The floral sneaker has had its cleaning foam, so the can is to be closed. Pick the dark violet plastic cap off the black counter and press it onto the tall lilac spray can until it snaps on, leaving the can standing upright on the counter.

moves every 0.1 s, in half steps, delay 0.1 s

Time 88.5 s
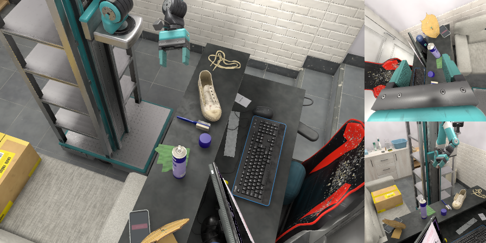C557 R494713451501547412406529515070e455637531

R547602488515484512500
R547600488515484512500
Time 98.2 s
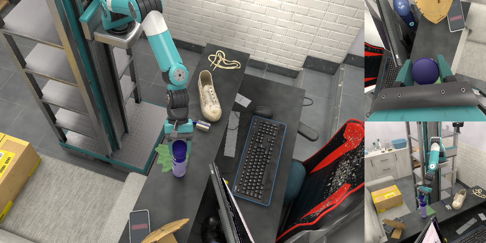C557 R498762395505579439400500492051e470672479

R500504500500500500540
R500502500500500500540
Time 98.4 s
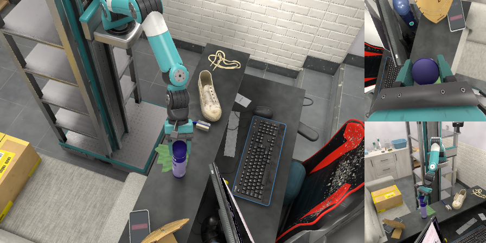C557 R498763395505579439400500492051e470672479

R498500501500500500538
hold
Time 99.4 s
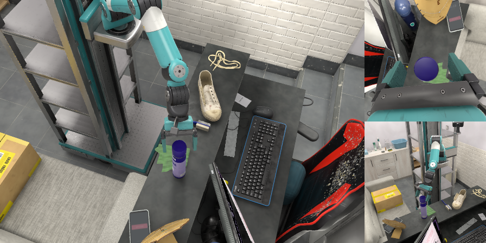C557 R498757397505579439400500492094e469670480

R495436544
R495438551
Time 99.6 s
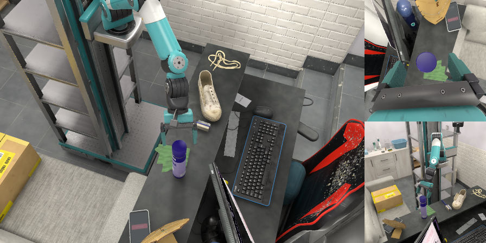C557 R497751401505579439400500492094e468665484

R497444550
R498458541
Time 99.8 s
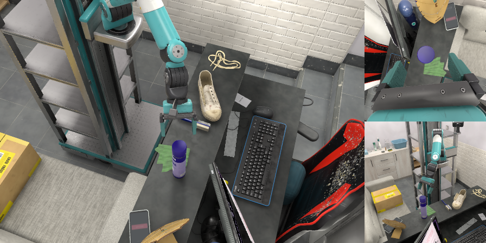C557 R497745406505579439400500492094e466659489

R497474527
R498488513
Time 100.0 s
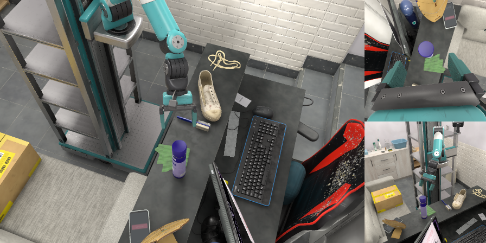C557 R496741410505579439400500492094e464655494

hold
hold
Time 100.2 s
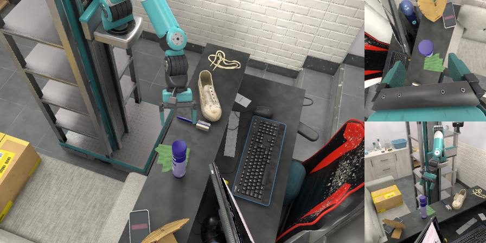C557 R496739411505579439400500492094e464653496

hold
hold
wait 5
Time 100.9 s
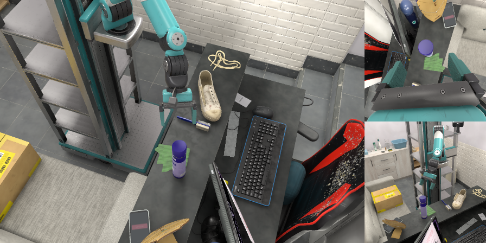C557 R496740411505579439400500492094e464653496

hold
hold
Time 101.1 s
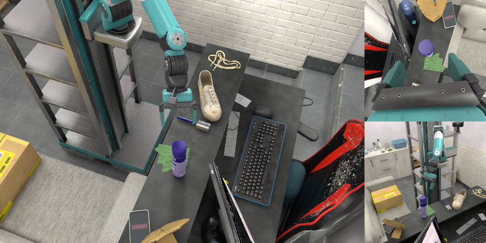C557 R496740411505579439400500492094e464653496

hold
hold
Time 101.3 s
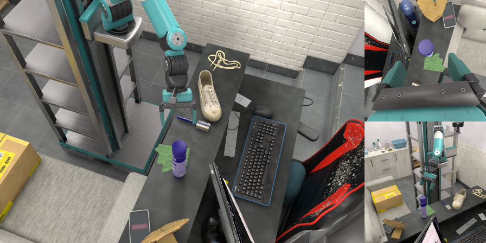C557 R496740411505579439400500492094e464653496

hold
hold
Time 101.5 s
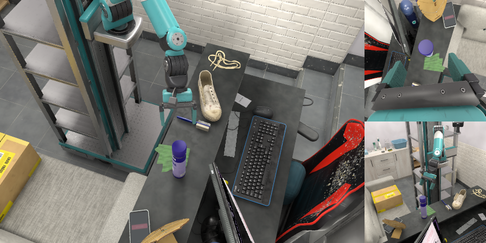C557 R496740411505579439400500492094e464653496

hold
hold
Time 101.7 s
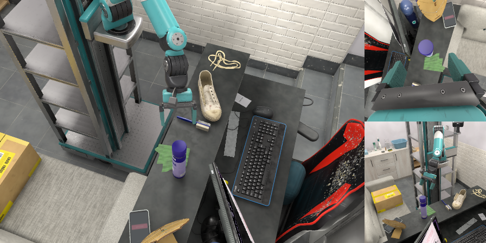C557 R496740411505579439400500492094e464653496

done
